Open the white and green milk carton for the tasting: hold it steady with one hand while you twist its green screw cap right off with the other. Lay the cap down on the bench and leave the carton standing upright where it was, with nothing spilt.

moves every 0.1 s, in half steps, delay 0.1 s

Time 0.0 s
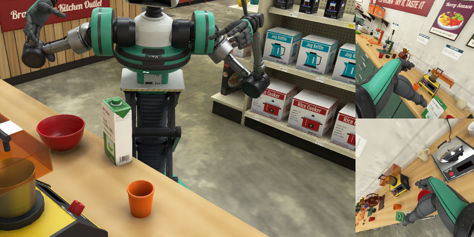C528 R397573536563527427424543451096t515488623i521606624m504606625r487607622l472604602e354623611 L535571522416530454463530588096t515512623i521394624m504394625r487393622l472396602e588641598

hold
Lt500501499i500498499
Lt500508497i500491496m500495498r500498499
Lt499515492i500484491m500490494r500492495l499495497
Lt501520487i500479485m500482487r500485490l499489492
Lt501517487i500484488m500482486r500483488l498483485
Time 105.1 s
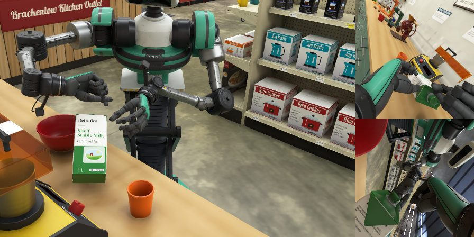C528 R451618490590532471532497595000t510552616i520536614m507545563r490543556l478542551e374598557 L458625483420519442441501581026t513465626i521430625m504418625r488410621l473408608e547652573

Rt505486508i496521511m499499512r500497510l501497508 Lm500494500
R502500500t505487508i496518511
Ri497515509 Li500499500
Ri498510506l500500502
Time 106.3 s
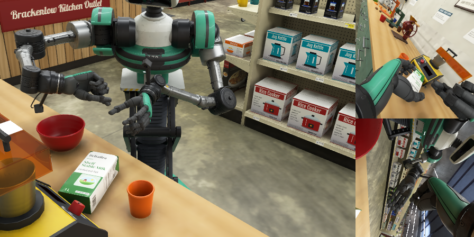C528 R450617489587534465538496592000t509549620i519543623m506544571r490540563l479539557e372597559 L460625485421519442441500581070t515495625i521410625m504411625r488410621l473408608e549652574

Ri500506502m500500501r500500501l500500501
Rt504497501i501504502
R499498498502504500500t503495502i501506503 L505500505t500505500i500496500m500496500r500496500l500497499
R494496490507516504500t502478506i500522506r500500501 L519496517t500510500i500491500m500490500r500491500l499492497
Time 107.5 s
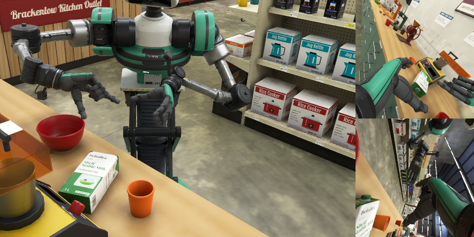C528 R447618481565549442571487569072t513487622i517604625m506544574r490540566l478540559e366594566 L476623500420520443442500581096t515522618i521384618m504384620r487384616l473390599e569652585

R502516482512534509500i499500500 L536494531e544482529
R502518482514534510500 L519498517e525486514
R505518481515536508500t501500500 Le509494504
R507520481515536508500
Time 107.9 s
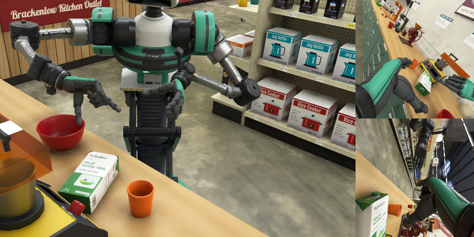C528 R446622476546559434587486548072t514488623i516606624m506544574r490540566l478540559e365592567 L485622507420521444442500582096t515522618i521384618m504384619r487383615l472387596e577649591

R506520483514534510500
R506520485514534510500
R508520485514534510500
R510522484514534510500
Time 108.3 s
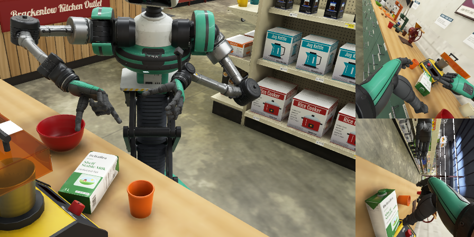C528 R446627472522570432597489520072t515488623i516606624m506544574r490540566l478540559e366586566 L485622507420521444443500582096t515522618i521384618m504384619r487383615l472387596e577648591

R508522483514534510500
R508522483515536508500
R508522485515536508500e552432480
R510522486514536510500e561436478
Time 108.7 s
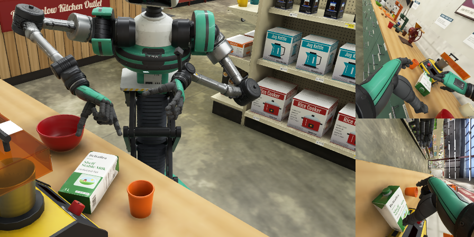C528 R447632469502577437600494495072t515488623i516606624m506544574r490540566l478540559e373575563 L485622507420521444443500582096t515522618i521384618m504384619r487383615l472387596e577648591

R508520485512532509500e556450481
Re538468489
R500502498501506502500
hold
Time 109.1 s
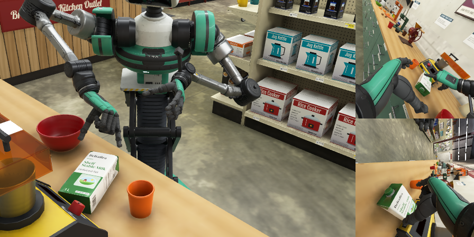C528 R448636466486582444597500475072t515488623i516606624m506544574r490540566l478540559e383565559 L486622507420520444443500582096t515522618i521384618m504384619r487383615l472387596e577649591

R500500502500500500500
R500500500
hold
L502500499
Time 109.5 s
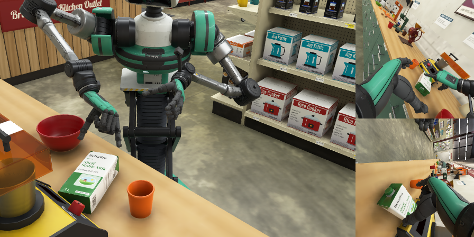C528 R448636466485582444597500474072t515488623i516606624m506544574r490540566l478540559e384564559 L485622507420521444443500582096t515522618i521384618m504384619r487383615l472387596e577649591

hold
L502500500
hold
hold
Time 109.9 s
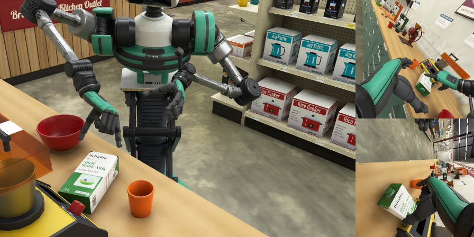C528 R448636466485582444597500474072t515488623i516606624m506544574r490540566l478540559e384564559 L486622507420521444443500582096t515522618i521384618m504384619r487383615l472387596e578648591

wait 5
Ri501500500m500500508r500499503l501499501
Ri503500500m499509529r500498518l501497511
Ri504500500m498536546r498519546l500505533
Ri504502500m498559539r495549552l496535546
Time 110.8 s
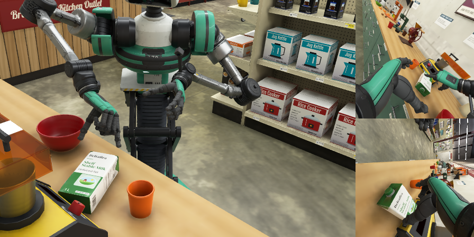C528 R448636466485582444597500474072t515488623i518603625m505547595r490537579l479537567e384564559 L486622507420521444443500582096t515522618i521384618m504384619r487383615l472387596e578648592

Rm499544520r498561533l491563531
Rm500525502r500546509l492554509
Rm500511500r501522499l498528495
Rm500508500r500510498l501510495
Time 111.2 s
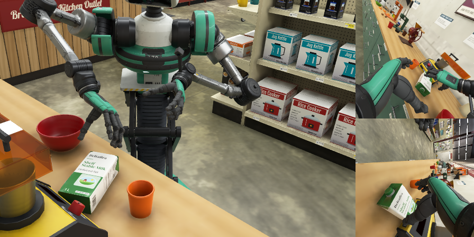C528 R448636466485582445597500474096t515488623i521606624m504600625r487600623l471597606e384564559 L486622507420521444443500582096t515522618i521384618m504384619r487383615l472387596e578648592

Rl501507496
hold
hold
Rl499502499
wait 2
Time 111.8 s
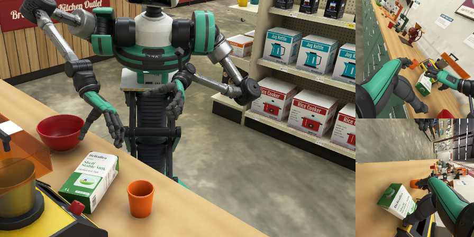C528 R448636466485582444597500474096t515488623i521606624m504606626r487607621l473602603e384564559 L486622507420521444443500582096t515522618i521384618m504384619r487383615l472387596e578648592

hold
hold
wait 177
R499520494500498500500e494524490
R501542488e492544482
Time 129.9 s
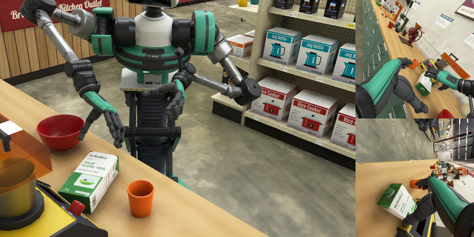C528 R448636466485582444597500474096t515488623i521606624m504606626r487607621l472604602e384564559 L486622507420521444443500582096t515522618i521384618m504384619r487383615l472387596e578648592

R499560485500498500500e493554478
R499562487e492554482
R500562492500498500500e491554485 L500498500
R501556496e493552486
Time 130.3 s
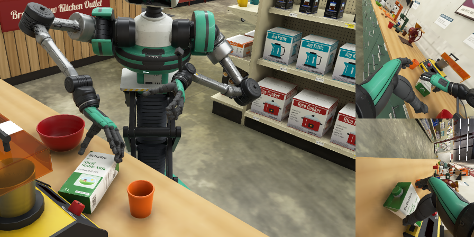C528 R448647464486582445597500475096t515488623i521606624m504606626r487607621l472604602e382575555 L486622507420521444443500582096t515522618i521384618m504384619r487383615l472387596e578648591

R500548498e494548492
R500536498e493538496
R500518500e496518499
hold
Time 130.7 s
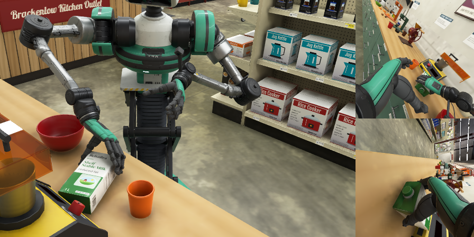C528 R448657463486582444597500476096t515487622i521607624m504606626r487607621l472604602e381584553 L486621507420520444443500582096t515522618i521384618m504384619r487383615l472387596e578648592

Rt502502501i501498501
Rt502508503i501494503m500497500r500497500l500498501
Ri501497501m500492500r500491500l501494503
Rt502509503m500489500r500488500l501492504
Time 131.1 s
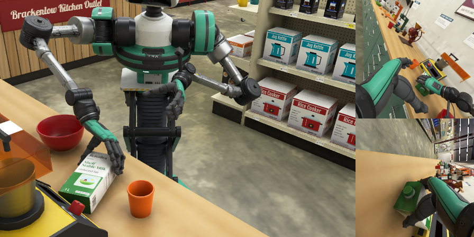C528 R448657463486582444597500476096t513484622i520607624m504604626r487605621l472603603e381585553 L486622507420521444443500582096t515522618i521384618m504384619r487383615l472387596e578648592

Rt502503502m500489500r500488500
Ri500493502m500501500r500499500
Rt502522505i500484504m500498500r501498501
Rt502545507i500478505m501494500r501496501
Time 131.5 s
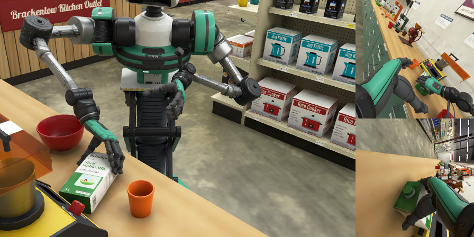C528 R448657463486582444597500476096t514480620i520605624m504599626r487598621l473596607e381585553 L486622507420520444443500582096t515522618i521384618m504384619r487383615l472387596e578648592

Rt503559505i500473504m501488500r501494501
Rt504553503i500472504m500487500r500493501
Ri500468504m500484499r500490501
R502510499500500500500i500470504
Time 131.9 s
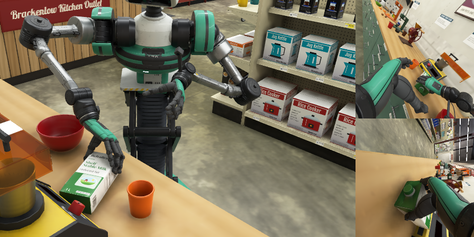C528 R448657463486582444597500476086t513500625i520603624m504599626r487599622l473596607e381585553 L486622507420521444443500582096t515522618i521384618m504384619r487383615l472387596e578648592

hold
hold
R502494507506500499500
R503480513511500498500
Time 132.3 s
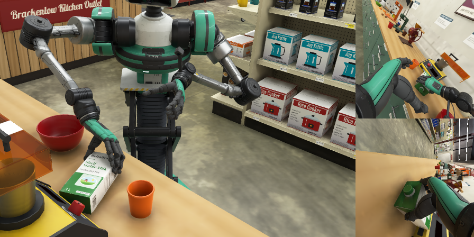C528 R448657463487582444597500476085t513500625i520602624m504598625r487598622l473596607e381585553 L486622507420520444443500582096t515522618i521384618m504384619r487383615l472387596e578648592

R504460517515500497500
R505448520517500496500t500538500m500485500r500490501
R507444522518500494500
R505444522517500496500
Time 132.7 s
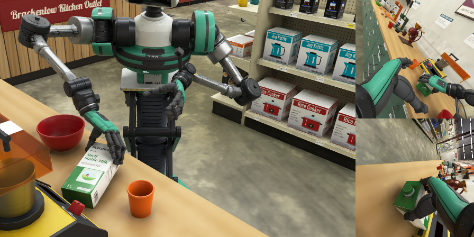C528 R449650467489589455597500476085t516499625i520601625m504597626r487597622l473596607e379584554 L486622507420521444443500582096t515522618i521384618m504384619r487383615l472387596e578648592

R505444520519498497500
R505446520519498497500t498538499i501474503r501492500
R505448520520500495500
R505446520517500496500
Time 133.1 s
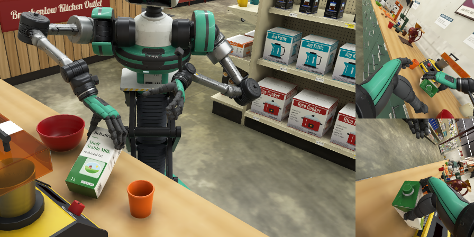C528 R450640472492594468597500477084t516499626i520599625m505597626r487595622l473596607e379582555 L486622507420521444443500582096t515522618i521384618m504384619r487383615l472387596e578648592

R506450518517500496500t496538499i501475503m499485499r501492500
R503458515515500497500m499484499r500505499
R502474509
R501488502
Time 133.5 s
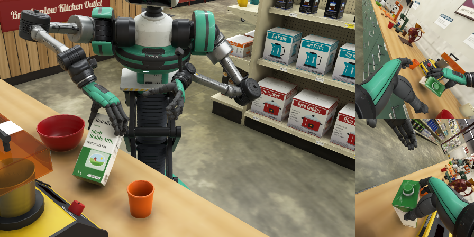C528 R451631475495598479597500476083t514499626i520599626m505597626r488589622l473596607e380579555 L486622507420521444443500582096t515522618i521384618m504384619r487383615l472387596e578648592

hold
hold
R500496502t499537499m499483499r500499501
hold
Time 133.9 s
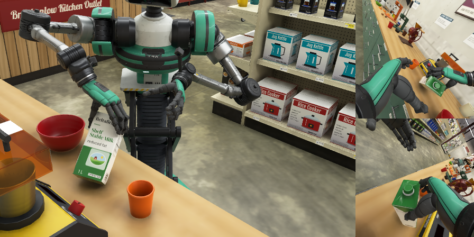C528 R451630475495598480597500476083t514499626i521599626m505597626r488595621l473596607e380579555 L486622507420521444443500582096t515522618i521384618m504384619r487383615l472387596e578648592

R501494502501506496500i501477502r500497501
R507488504508514492500r500495500
R509484506514520487500
R509484506516520483500r500503499
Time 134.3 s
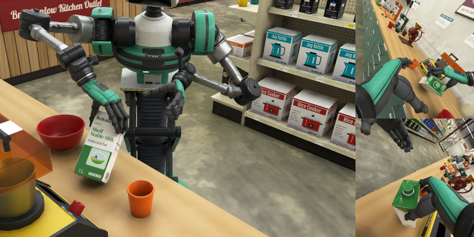C528 R452629476498599485595497470083t513499626i521598626m505597626r488591622l473596607e380579555 L486622507420521444443500582096t515522618i521384618m504384619r487383615l472387596e578648592

R507486506516520483500
R505486505516522483500
R503488505516522483500
R501490504516522483500
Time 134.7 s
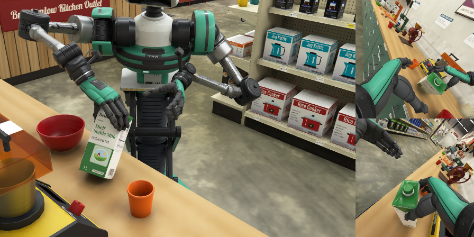C528 R454627477510599497589490455083t513499626i521598626m505597626r488594621l473596607e379579556 L486622507420521444443500582096t515522618i521384618m504384619r487383615l472387596e578648592

R499490504516522483500
R499490506516522483500
R497490505516522485500t501537499m498483499
R495490505516520485500e489498510
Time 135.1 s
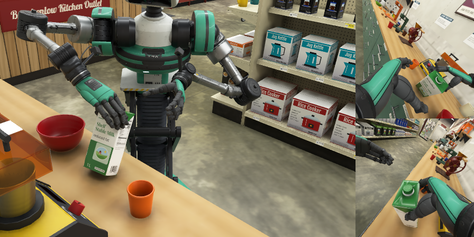C528 R454626478521598506580486442083t512499625i521598626m505597626r488594621l473596607e377580557 L486622507420521444443500582096t515522618i521384618m504384619r487383615l472387596e578648592

R493492504516520483500e490500508
R492494506518522484500e485504513
R492496506514518487500t503536499e487504509
R497496503506508493500e494496507
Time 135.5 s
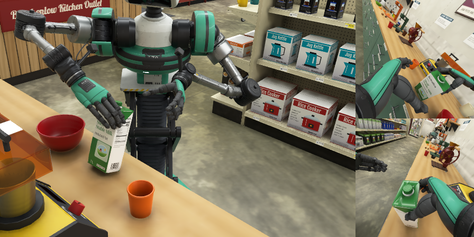C528 R453624480535592515567486427083t512499625i521598626m504597626r488595621l473596607e374581559 L486622507420521444443500582096t515522618i521384618m504384619r487383615l472387596e578649591

hold
hold
hold
hold
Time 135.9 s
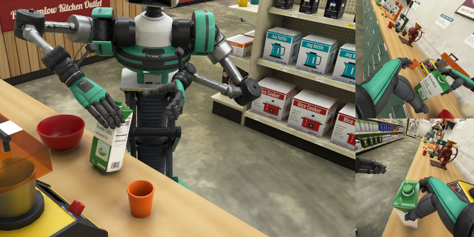C528 R453624480537592515565486425083t513499625i521598626m504597626r488595621l473596607e373580560 L486622507420521444443500582096t515522618i521384618m504384619r487383615l472387596e578648592

hold
R499494504
Rt504536500i500478502
hold
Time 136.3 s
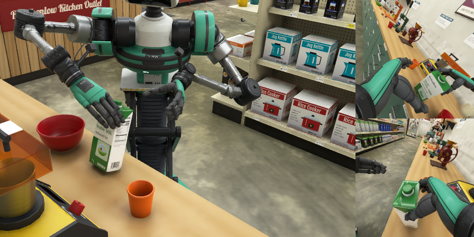C528 R453624480537592515565486425083t513499625i521598626m504597626r488595621l473596607e373580560 L486622507420521444443500582096t515522618i521384618m504384619r487383615l472387596e578648592

hold
R497496503507498496500
R496496507513496491500
R496500509517496490500
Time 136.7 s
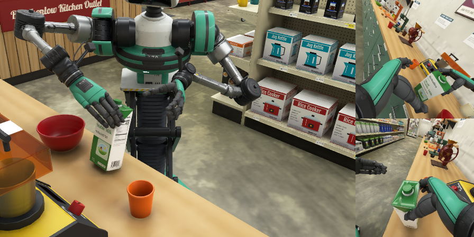C528 R453624481539590519565487425083t514499626i521598626m504597626r488595621l473596607e373580560 L486622507420521444443500582096t515522618i521384618m504384619r487383615l472387596e578648592

R496500507517498488500
R496502507517496488500
R497504505517496488500
R497504505517496490500
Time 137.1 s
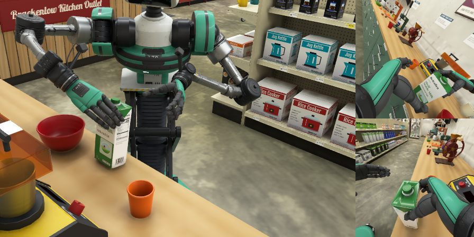C528 R452625483546583531567491426083t514499626i521598626m504597626r488595621l473596607e374584559 L486622507420521444443500582096t515522618i521384618m504384619r487383615l472387596e578648592

R497504505517496490500t501536500m500483500
hold
R499502504
hold
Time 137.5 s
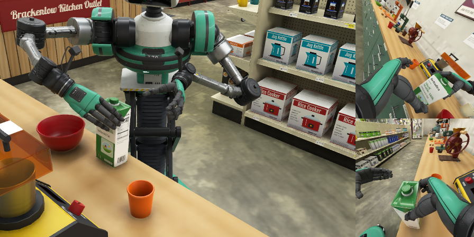C528 R452625484550577539567493426083t513499626i521598626m504597626r488595621l473596607e375586557 L486622507420521444443500582096t515522618i521384618m504384619r487383615l472387596e578648592

hold
R493502494505500495500
R486504488511500490500
R485504486511500490500
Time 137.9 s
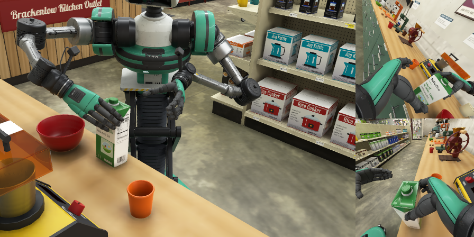C528 R451625483552575540567493426083t513499626i522598626m504597626r488595621l473596607e375587557 L486622507420520444443500582096t515522618i521384618m504384619r487383615l472387596e578648592

R486504488508500492500t502527501i499484502m499487500
R493504494505500495500t501509501i500495501m500496500
Rt500499500i500501500m500501500
Rt499499500m500501500r500502500l500501499
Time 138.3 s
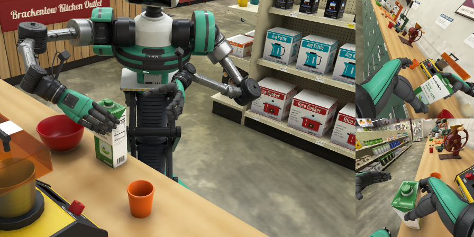C528 R449626481556570544567493426084t514498625i521598626m503597626r488595621l473596607e376590555 L486622507420521444443500582096t515522618i521384618m504384619r487383615l472387596e578648592

R500500500t499499500i500501500m500501500r500503500l500502499
Rt499500500i500501500m500502500r500503500l500503499
R500500500t501498499i500503499m500505500r500506500l500505498
Rt502496499i500503499m500506500r500507500l500506497
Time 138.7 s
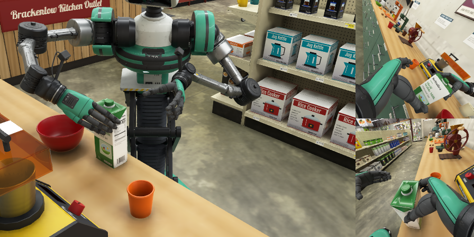C528 R449626481556570544567493426093t512494625i521603625m504601626r488598621l472598605e377590555 L486622507420521444443500582096t515522618i521384618m504384619r487383615l472387596e578648592

Rt503494498i500503499r500506500
Rm500502499r500505500
hold
Rt500499500l499501499
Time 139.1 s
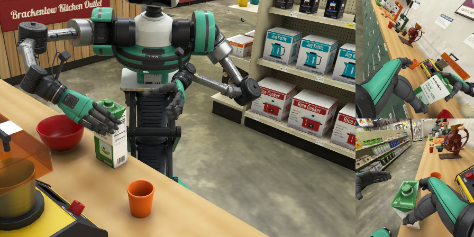C528 R449626481556570544567494426096t515489623i521606624m504606626r488606621l472604603e377590555 L486622507420521444443500582096t515522618i521384618m504384619r487383615l472387596e578648592

hold
hold
hold
hold
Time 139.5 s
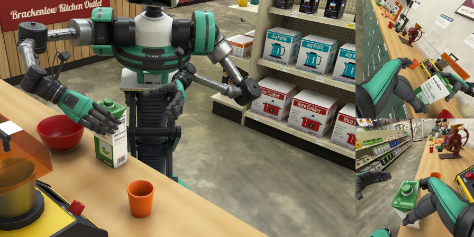C528 R449626481556570544567494426096t515488623i521606624m504606625r488607621l472601604e377590555 L486622507420521444443500582096t515522618i521384618m504384619r487383615l472387596e578648592

hold
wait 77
Le495506503
Le478526515
Le458544527
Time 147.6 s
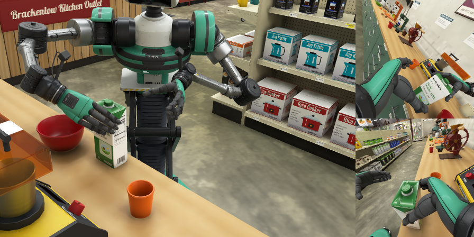C528 R449626481556570544567494426096t515488623i521606624m504606625r488607621l472601604e377590555 L486622507420521444443500582096t515522618i521384618m504384619r487383615l472387596e577649592

L498500501e444552534
L498500501500500500500e438552536
Le431550537
Le427546538
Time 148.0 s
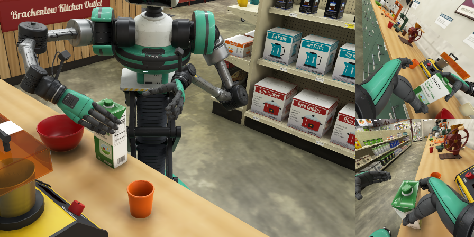C528 R449626481556571544567494426096t515488623i521606624m504606625r488607621l472601604e377590555 L486622507420521444443500582096t515522618i521384618m504384619r487383615l472387596e567658598

R502496500497500503500 L503500495500506500500e448528526
R506492501489498512500 L510500476500518500500e505496497
R512488503481496520500 L516500461500530500500
R515488506477496525500 L518500453500534502500
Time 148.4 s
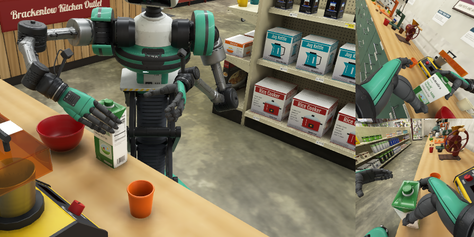C528 R449625481551576541568493427096t515488623i521606624m504606625r488607621l472601604e377588555 L486622504415521451450500587096t515522618i521384618m504384619r487383615l472387596e559664602

R515490508474496529500 L518498451501534502500
R510490509474496529500 L514496450500534500500
R508490510475496527500 L510496451500536500500
R510492511475496527500 L508498450500536500500
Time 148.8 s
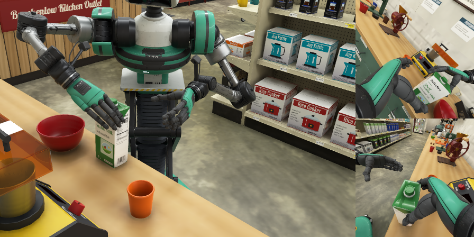C528 R451624482533590527571495430096t515488623i521606624m504606625r488607621l472601604e376582557 L488622495406521475474500597096t515522618i521384618m504384619r487383615l472387596e573652593

R510494511474496529500 L509498447502534500500
R512494511474494529500 L507500446502532500500
R511496513477494527500 L501500447500532500500
R511498513477496527500i500499500e514452512 L494498447500534500500
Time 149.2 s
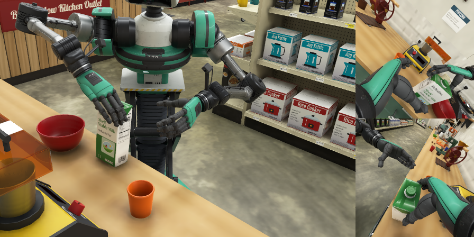C528 R453623483516598513574497433096t515488623i521606624m504606625r488607621l472601604e376575560 L488622486402521497496499600096t515522618i521384618m504384619r487383615l472387596e579639581

R506502510480496524500e518438519 L492496459500530500500
R503500505488498514500e515454514 L495498480498516500500
hold
L500500500
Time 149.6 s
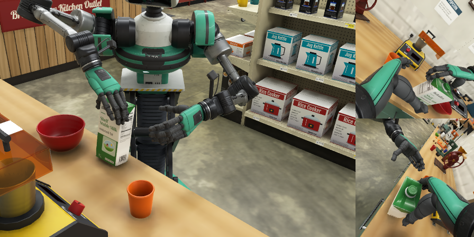C528 R454623485500600500576500435096t515487623i521605624m504606625r488607621l472601604e379565562 L487622479404521516517500599096t515522618i521384618m504384619r487383615l472387596e570638570

Rt500504501i500490502m500495500r500495500l500495503
Ri500485502m500490500r500489500l500490504
Rt500504501i500497501m500488500r500487500l500495502
Rm500488500r500489500
